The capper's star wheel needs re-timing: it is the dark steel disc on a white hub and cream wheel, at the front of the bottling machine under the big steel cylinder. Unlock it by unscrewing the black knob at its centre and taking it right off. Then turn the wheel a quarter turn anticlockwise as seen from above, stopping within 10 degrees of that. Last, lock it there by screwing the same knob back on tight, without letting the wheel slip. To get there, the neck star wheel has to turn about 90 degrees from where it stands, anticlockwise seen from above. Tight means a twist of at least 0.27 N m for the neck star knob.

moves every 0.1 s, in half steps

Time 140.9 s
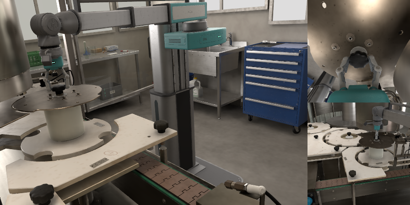C519 R414547458500600500401499484045e430498478

R502500502500598498500
R502500502500598498500
R502500502502598498500
R502500500502598498500
R502500500500582498500
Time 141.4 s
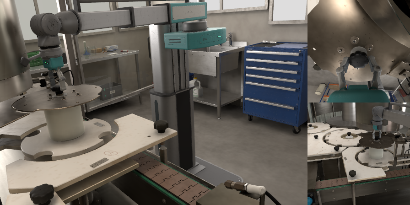C519 R414547459500600500427500568045e430498478

R504500500500554498500
R504500500500534498500
R504500500500528498500
R504500500500528498500
R504500500500528498500
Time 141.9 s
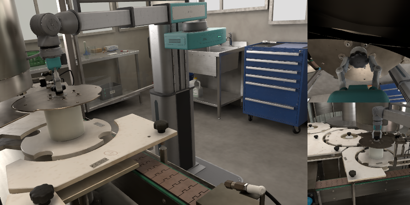C519 R414547459500600500455500589045e430498478

R504500500500528500500
R504500500500528500500
R504500500500528498500
R504500500500528498490
R504500500500524500500
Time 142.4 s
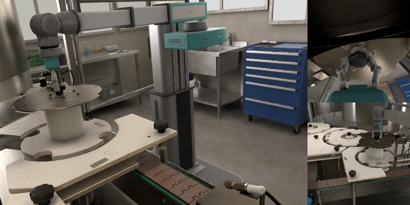C519 R414547459500600500482500598045e430498478

R504500500500518500500
R504500500500512500500
R504500500500510500500
R504500500500512498500
R502500500500498500500
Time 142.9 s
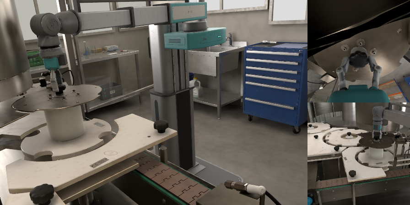C519 R414547459500600500493500600045e430498478

hold
hold
hold
hold
R502500500500506500500
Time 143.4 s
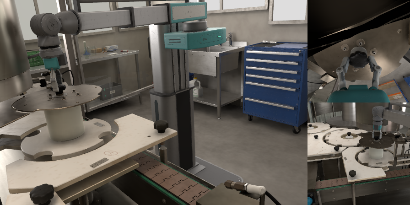C519 R414547459499600500492500600045e430498478

R504500500500514500500
R504500500500514498500
hold
hold
R502500500500500500500
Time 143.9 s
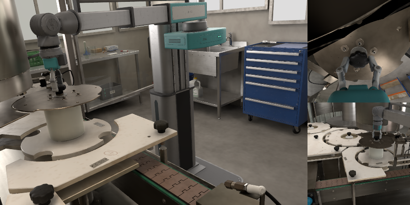C519 R414547459500600500497500600045e430498478

hold
hold
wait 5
R500500500500500500525
R502500500
R502500500500502500500
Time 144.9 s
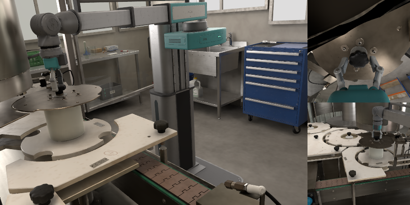C519 R414547459500600500497500600055e430498478

R502500500500504500500
hold
hold
hold
R518500500
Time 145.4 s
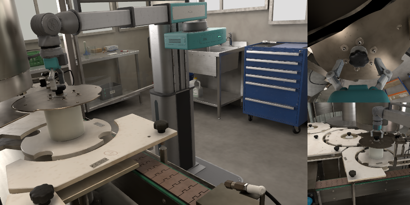C519 R415547459500600500499500600070e430498478

R544500499
R572498508496492504500
R593498520490482508500
R593496536480466517500
R577490552473450527500
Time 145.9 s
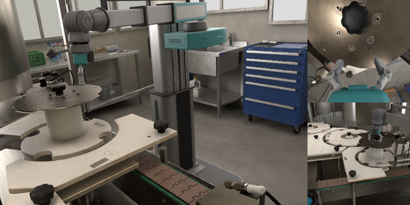C519 R434546462493599492484507598070e451498487

R566484566471444535500
R558478576473446539500
R548474585477454539500
R536472591479464537500
R529468597479470535500
